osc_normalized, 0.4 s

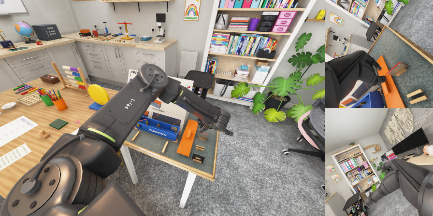R 432 -373 365, 62 77 -15, 77 -56 31, 81, tips 13 -10 103, 18 89 104, 3 90 105, -11 90 102, -24 88 86. L 591 178 90, -10 27 -96, -92 -38 -1, 9, tips 12 -23 105, 13 -54 105, 5 -36 63, -8 -34 55, -18 -33 50. Base. Head 40 39. Camera 119 53 596, 60 50 -63, 64 -77 0

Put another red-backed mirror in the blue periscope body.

[-0.001, -0.001, 0.000, 0.000, 0.000, 0.000, -1.00, 0.000, 0.000, 0.000, 0.000, 0.000, 0.000, 0.000, 0.000, 0.000, 0.000, 0.000, 0.000, 0.000, 0.000, 0.000, 0.024, -0.060, -0.012, 0.012, 0.010, -0.029, 0.76, 0.000, 0.000, 0.000, 0.000, 0.000, 0.000, 0.000, 0.000, 0.000, 0.000, 0.000, 0.000, 0.000, 0.000, 0.000, 0.000, 0.000, 0.000, 0.000, 0.000]
